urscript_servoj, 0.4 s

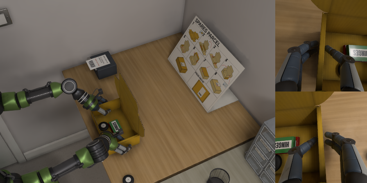R joints -5 -2 95 44 -58 67, 599 -117 795, 66 0 -75, 0 -100 0, 16, tips 0 -16 145, 12 17 146, -12 17 147. L joints -6 -1 95 44 -58 68, 599 111 794, 66 0 -75, -1 -100 0, 16, tips 0 17 144, 12 -16 146, -12 -16 147. Torso joints 616. Base. Camera 331 -824 2121, 26 57 -78, 91 -42 0
servoj([-0.0901, -0.0301, 1.6578, 0.7746, -1.0089, 1.1773]) # right
rq_move(222) # right
set_thumb([0.000, -0.016, 0.145]) # right
set_index([0.012, 0.017, 0.146]) # right
set_middle([-0.012, 0.017, 0.147]) # right
servoj([-0.1013, -0.0241, 1.6499, 0.7746, -1.0107, 1.1824]) # left
rq_move(224) # left
set_thumb([0.000, 0.017, 0.144]) # left
set_index([0.012, -0.016, 0.146]) # left
set_middle([-0.012, -0.016, 0.147]) # left
set_torso([0.616])
set_base([0.000, 0.000, 0.0000])

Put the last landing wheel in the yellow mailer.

servoj([-0.0996, -0.1429, 1.9297, 0.7045, -1.1279, 1.3238]) # right
rq_move(108) # right
set_thumb([0.000, -0.046, 0.145]) # right
set_index([0.012, 0.045, 0.146]) # right
set_middle([-0.012, 0.045, 0.146]) # right
servoj([-0.1074, -0.1413, 1.9240, 0.7122, -1.1223, 1.3095]) # left
rq_move(174) # left
set_thumb([0.000, 0.029, 0.146]) # left
set_index([0.012, -0.027, 0.147]) # left
set_middle([-0.012, -0.028, 0.147]) # left
set_base([0.000, 0.000, -0.0001])
